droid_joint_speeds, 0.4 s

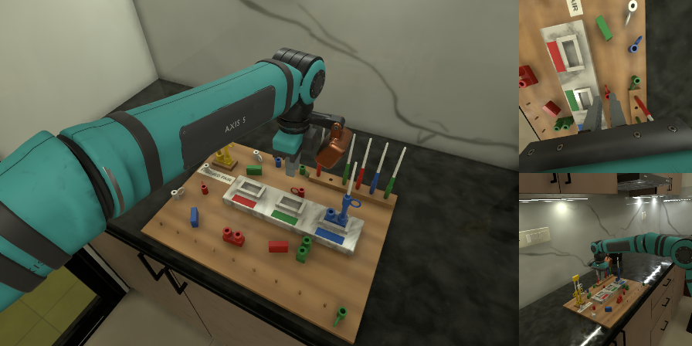R joints 25 17 83 0 79 78, 759 -323 102, 0 0 -100, 97 -23 0, 14. Camera 286 -381 587, 66 19 -72, 22 -97 -6

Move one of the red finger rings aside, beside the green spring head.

[0.00, 0.02, 0.11, 0.00, -0.13, 0.00, 0.87]
